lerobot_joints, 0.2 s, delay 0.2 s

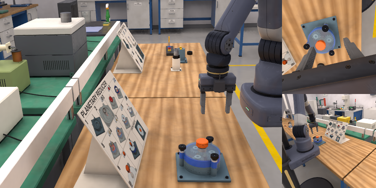R joints -41 27 109 0 44 129, 325 230 201, 0 0 -100, -100 -4 0, 70. Torso joints 595. Base. Camera 526 1256 655, 4 -93 -36, -100 -3 -3
{"j1.pos": -41.0, "j2.pos": 27.0, "j3.pos": 109.2, "j4.pos": -0.2, "j5.pos": 43.6, "j6.pos": 129.1, "grip.pos": 64, "t1.pos": 594.6, "forward.pos": 0.0, "left.pos": 0.0, "turn_left.pos": 0.0}

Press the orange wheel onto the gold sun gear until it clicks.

{"j1.pos": -41.1, "j2.pos": 21.6, "j3.pos": 114.1, "j4.pos": -0.2, "j5.pos": 44.4, "j6.pos": 129.1, "grip.pos": 64, "t1.pos": 594.6, "forward.pos": 0.1, "left.pos": 0.0, "turn_left.pos": 0.0}
